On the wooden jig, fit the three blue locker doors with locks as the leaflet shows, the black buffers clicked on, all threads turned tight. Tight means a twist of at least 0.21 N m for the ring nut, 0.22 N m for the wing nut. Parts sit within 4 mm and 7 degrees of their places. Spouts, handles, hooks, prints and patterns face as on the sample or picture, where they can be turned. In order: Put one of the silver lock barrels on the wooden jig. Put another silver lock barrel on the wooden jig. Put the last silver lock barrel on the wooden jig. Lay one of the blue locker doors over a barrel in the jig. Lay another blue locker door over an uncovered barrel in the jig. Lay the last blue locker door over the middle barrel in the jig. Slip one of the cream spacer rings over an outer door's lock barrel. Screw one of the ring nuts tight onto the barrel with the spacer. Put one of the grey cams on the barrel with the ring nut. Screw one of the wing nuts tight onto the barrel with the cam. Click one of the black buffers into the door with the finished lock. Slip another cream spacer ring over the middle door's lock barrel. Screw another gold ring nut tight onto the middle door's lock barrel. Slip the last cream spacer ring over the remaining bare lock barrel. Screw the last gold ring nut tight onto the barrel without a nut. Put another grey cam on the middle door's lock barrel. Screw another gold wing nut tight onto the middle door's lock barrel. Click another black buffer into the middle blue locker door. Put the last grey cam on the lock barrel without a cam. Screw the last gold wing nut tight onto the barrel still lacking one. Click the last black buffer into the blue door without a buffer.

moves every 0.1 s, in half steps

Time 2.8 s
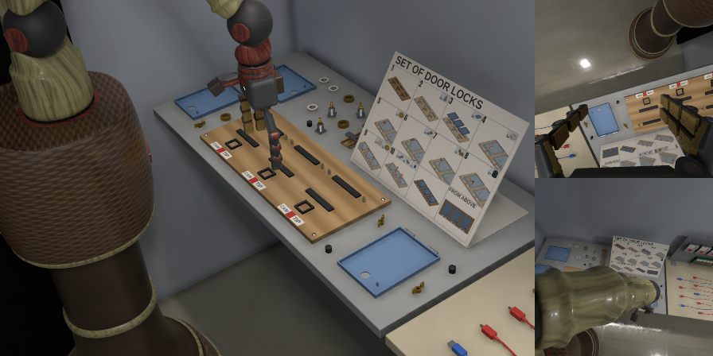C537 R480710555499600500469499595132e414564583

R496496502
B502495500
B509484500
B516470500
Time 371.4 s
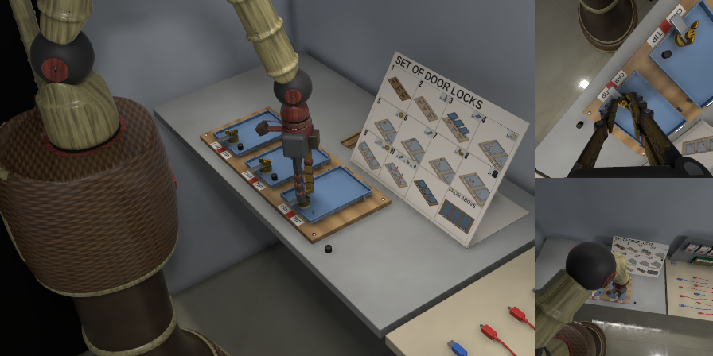C537 R495764589500600500523500597023e452600589

hold
hold
hold
hold
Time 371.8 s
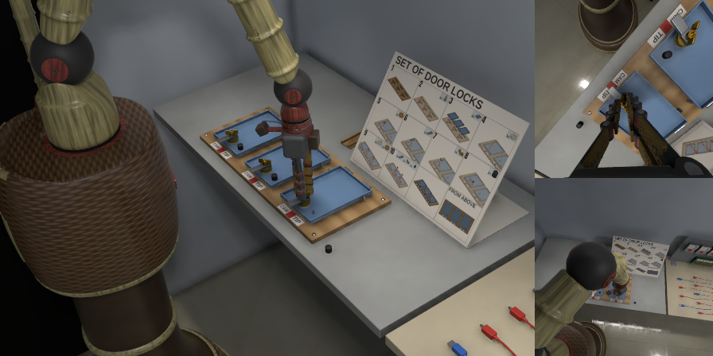C537 R495765589499600500522500597011e452600589

hold
hold
R498496502500508500500
R498496500500544500500
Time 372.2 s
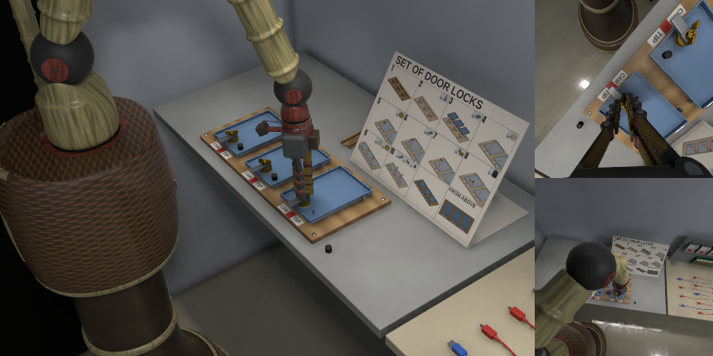C537 R495765589499600500524500597011e452600589

R498496500500582500500
R498498500500604500500
R498498500500602500500
R498498500500566498500
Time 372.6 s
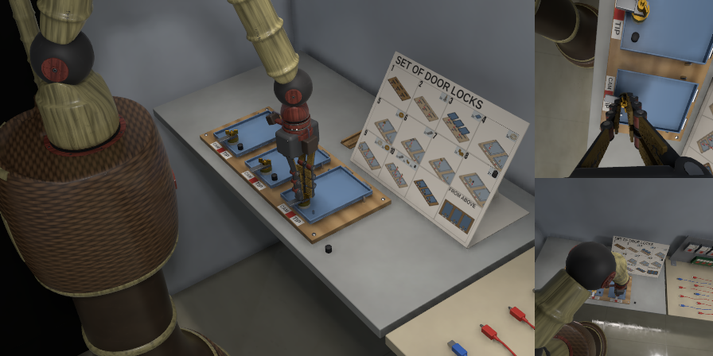C537 R495765589499600500577501564011e452600589

R498498500500528498500
hold
hold
R498498500500504500515
hold
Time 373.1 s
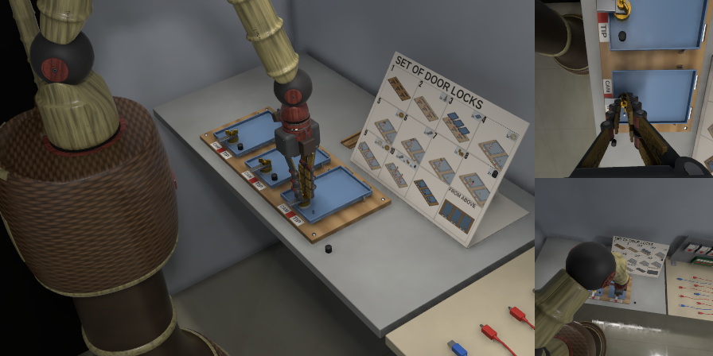C537 R495765589499600500584501555011e452600589

hold
hold
hold
hold
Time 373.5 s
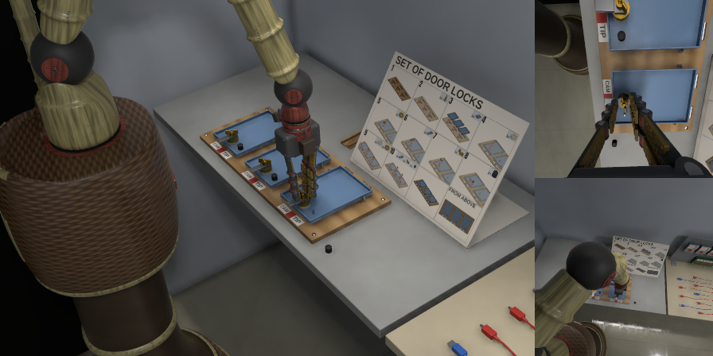C537 R495765589499600500584501554026e452600589

hold
hold
R498482500
R500466496
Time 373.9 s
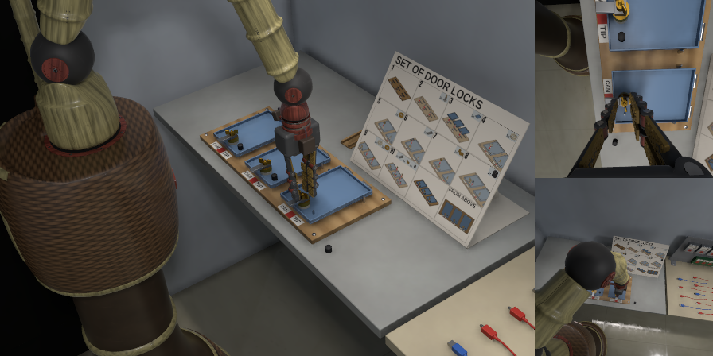C537 R495763589499600500584501553026e451599589

R508450473500498498500
R514446443
R528458414
R535480397
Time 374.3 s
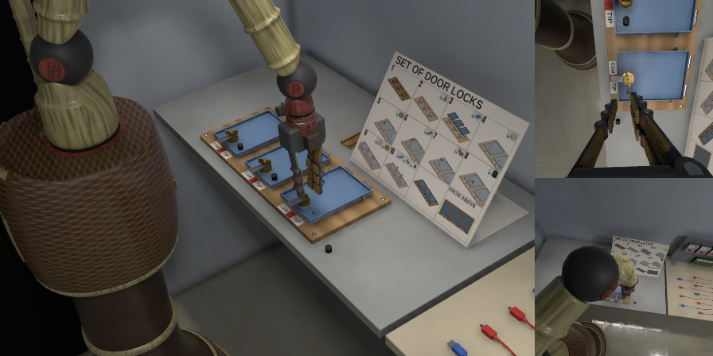C537 R499754576500600500584500554026e447594583

R538508391
R537528397
R526554420
R516570447
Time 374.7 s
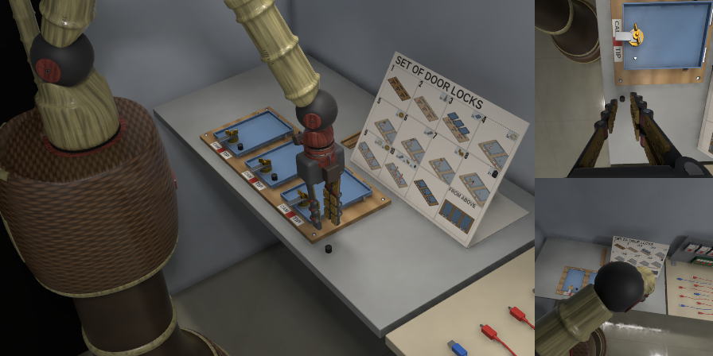C537 R507762556499600501584500554026e453601571

R504564476
R501542492
R498518500
hold
